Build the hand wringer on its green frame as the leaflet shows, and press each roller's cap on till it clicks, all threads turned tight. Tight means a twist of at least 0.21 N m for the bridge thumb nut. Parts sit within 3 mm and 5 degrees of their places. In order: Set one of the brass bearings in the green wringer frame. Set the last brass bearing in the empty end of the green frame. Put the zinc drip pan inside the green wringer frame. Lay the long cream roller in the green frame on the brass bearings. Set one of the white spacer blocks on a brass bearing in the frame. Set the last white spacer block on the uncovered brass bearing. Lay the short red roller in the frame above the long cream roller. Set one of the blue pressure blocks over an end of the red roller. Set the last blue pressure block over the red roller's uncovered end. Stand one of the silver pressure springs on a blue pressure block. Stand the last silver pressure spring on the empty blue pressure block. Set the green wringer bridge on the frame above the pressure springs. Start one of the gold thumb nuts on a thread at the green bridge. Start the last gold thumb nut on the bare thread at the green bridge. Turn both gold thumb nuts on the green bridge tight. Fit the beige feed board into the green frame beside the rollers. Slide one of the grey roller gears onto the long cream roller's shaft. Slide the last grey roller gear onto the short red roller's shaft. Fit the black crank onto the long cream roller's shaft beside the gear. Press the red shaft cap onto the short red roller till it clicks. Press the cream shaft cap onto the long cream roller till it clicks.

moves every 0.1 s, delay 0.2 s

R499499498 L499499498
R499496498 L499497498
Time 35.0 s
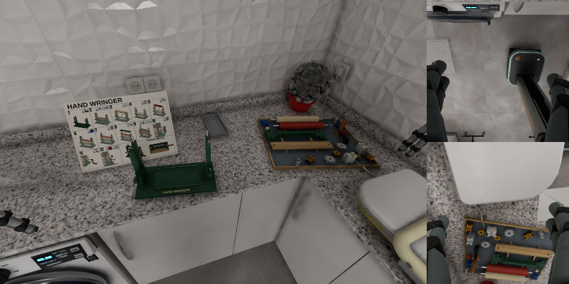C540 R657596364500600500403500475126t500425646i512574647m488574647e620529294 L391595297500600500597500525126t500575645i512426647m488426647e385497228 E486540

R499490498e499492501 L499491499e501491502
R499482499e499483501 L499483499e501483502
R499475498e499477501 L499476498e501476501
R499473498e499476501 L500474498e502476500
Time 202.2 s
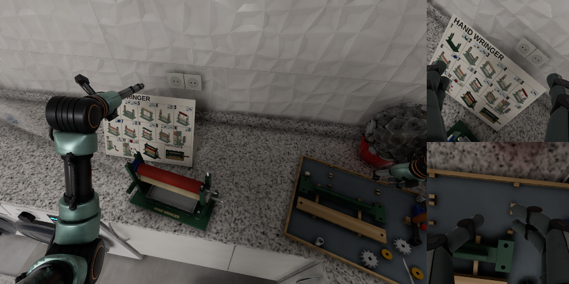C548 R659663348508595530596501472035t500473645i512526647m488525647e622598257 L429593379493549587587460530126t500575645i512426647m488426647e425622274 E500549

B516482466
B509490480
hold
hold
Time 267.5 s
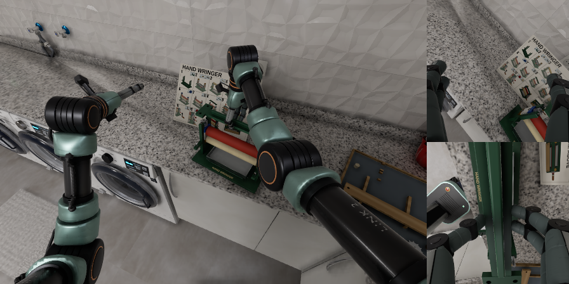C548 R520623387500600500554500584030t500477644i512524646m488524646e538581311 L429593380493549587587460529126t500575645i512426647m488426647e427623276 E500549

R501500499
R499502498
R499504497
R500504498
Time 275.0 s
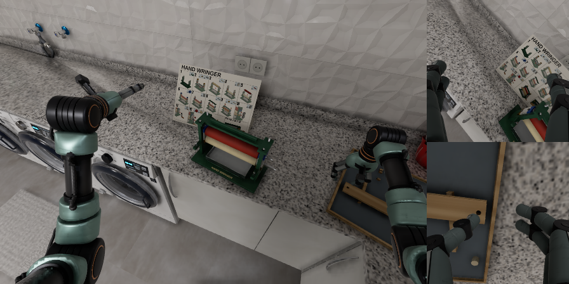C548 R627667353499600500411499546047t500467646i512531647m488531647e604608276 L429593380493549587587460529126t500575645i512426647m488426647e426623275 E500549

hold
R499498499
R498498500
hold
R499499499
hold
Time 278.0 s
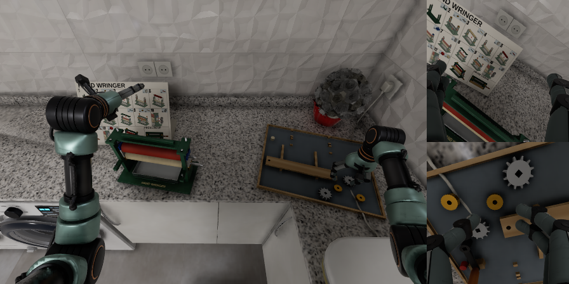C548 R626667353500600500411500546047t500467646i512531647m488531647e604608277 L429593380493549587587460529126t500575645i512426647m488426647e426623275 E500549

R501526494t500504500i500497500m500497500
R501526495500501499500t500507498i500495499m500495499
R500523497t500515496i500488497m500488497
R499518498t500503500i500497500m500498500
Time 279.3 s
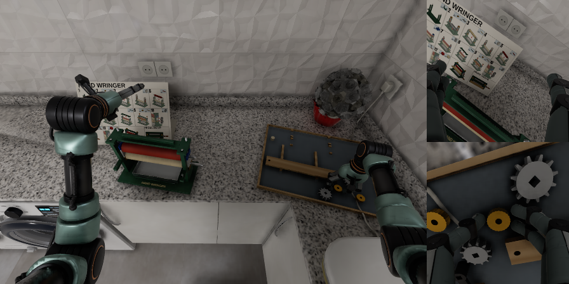C548 R627682351500600500412500548023t500480646i512520646m488520646e600610277 L429593380493549587587460529126t500575645i512426647m488426647e426623275 E500549

Rt500510497i500492498m500492498
Rt500520492i500485495m500484495
Rt500521491m500484495
R500497499t500518492m500486495
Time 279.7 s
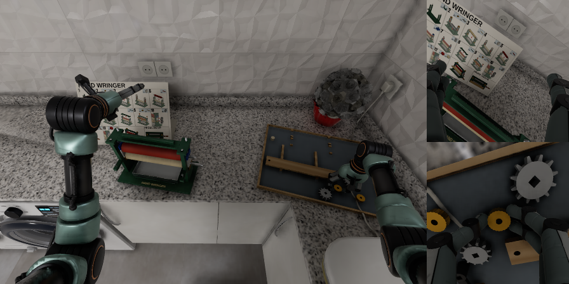C548 R627682351500600500412500548021t500481645i512518646m488520646e600610277 L429593380493549587587460529126t500575645i512426647m488426647e426623275 E500549

R500489499t500517493i500487495
R499479499
R495469501500498501500
R488464506500495501500t500518493i500486495m500485495
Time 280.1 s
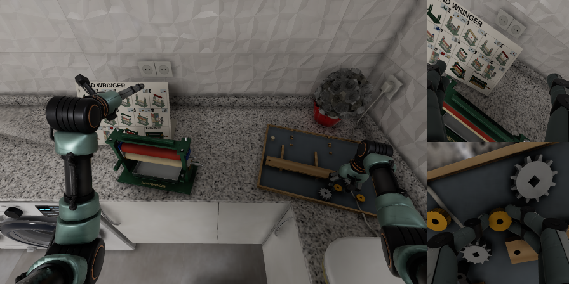C548 R627678351500600500412500547019t500482645i512517646m488519646e601610276 L429593380493549587587460529126t500575645i512426647m488426647e426623275 E500549

R472471517500487502500t500520491i500484494m500483494
R455482526500480503500t500523489i500482493m500481493
R447488531500476504500t500524488i500481492m500480492
R446487531500476504500
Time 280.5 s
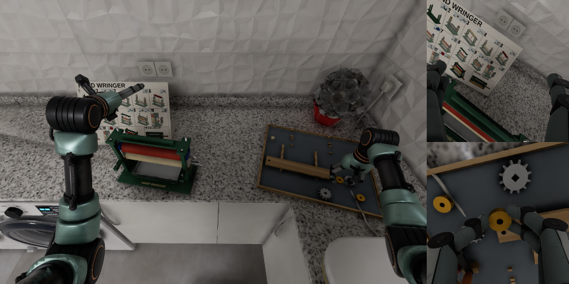C548 R616667358497600500405498532018t500483645i512517646m488519646e597609281 L429593380493549587587460529126t500575645i512426647m488426647e426623276 E500549

R445485529501475503500
R446483526501475502500
R446480524501475502500
R448478522501477502500
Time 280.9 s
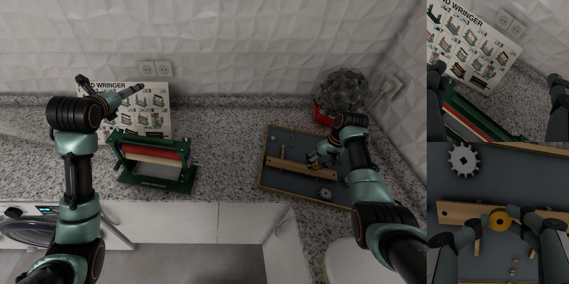C548 R597663369493600499400493501018t500483644i512517646m488519646e584607292 L429593380493549587587460529126t500575645i512426647m488426647e426623275 E500549

R448476521502476502500
R447473520502475501500
R447470518502475500500
R447469516502476500500
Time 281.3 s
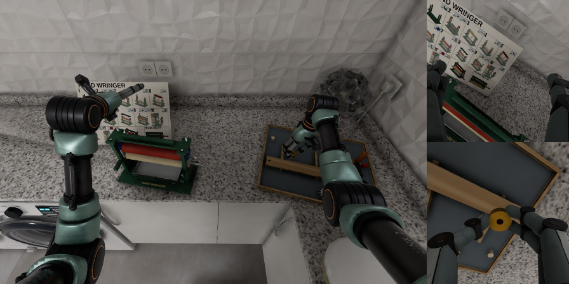C548 R573653380492600498408491462018t500483644i512517646m488519646e570601302 L429593380493549587587460529126t500575645i512426647m488426647e426623275 E500549

R449468513502476499500
R450466510502476499500
R450464508503475498500
R450463506503474498500
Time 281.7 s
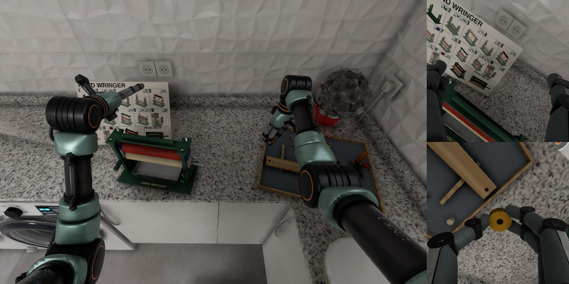C548 R551640386494600498427494432018t500483644i512517646m488519646e557592308 L429593380493549587587460529126t500575645i512426647m488426647e426623275 E500549

R450461504502474497500
R455464502502477497500
R465471500502482497500
R479482499501488498500
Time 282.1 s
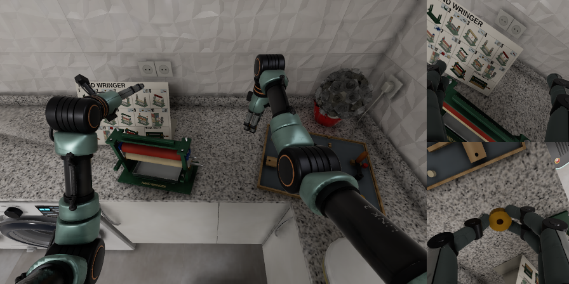C548 R531624389498600500456499410018t500483644i512517646m488519646e544582312 L429593380493549587587460529126t500575645i512426647m488426647e426623275 E500549

R492491498
hold
R502499498
hold
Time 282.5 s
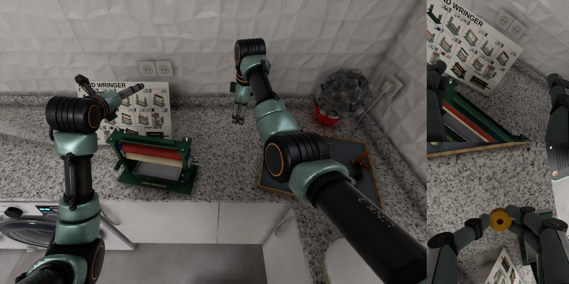C548 R525620389500600500465500406018t500483644i512517646m488519646e541578312 L429593380493549587587460529126t500575645i512426647m488426647e427623275 E500549

hold
hold
hold
R502500497
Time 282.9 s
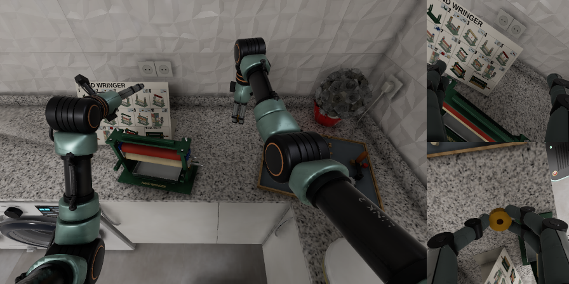C548 R525620389500600500465500406018t500483644i512517646m488519646e540578312 L429593380493549587587460529126t500575645i512426647m488426647e426623275 E500549

hold
hold
hold
hold
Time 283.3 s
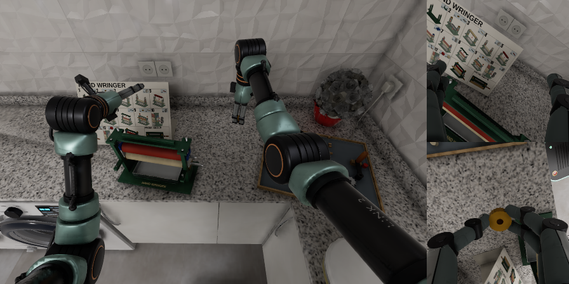C548 R525620389500600500465500406018t500483644i512517646m488519646e541579312 L429593380493549587587460529126t500575645i512426647m488426647e426623275 E500549

Rt500523489 B501501503
B503505514
B506512529
B509518544
B511523556
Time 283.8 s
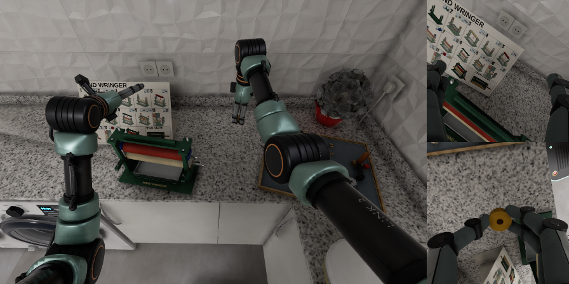C548 R525620389499600500465500406018t500483644i512517646m488519646e537578314 L428593380493549587587460529126t500575645i512426647m488426647e423623275 E500549

B512527565
B513530573
B514530574
B514530575
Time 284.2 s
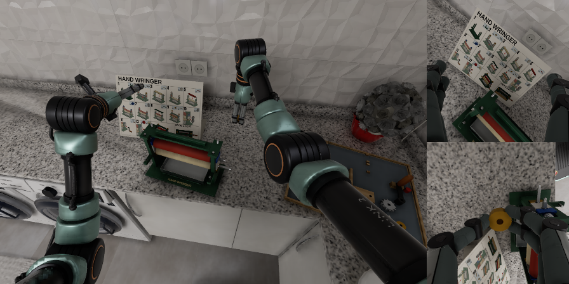C548 R525620389500600500465500406018t500483644i512517646m488519646e536578313 L429593380493549587587460529126t500575645i512426647m488426647e423622273 E500549

B513528570
B511525563
B509521552
R503498497 B507515539
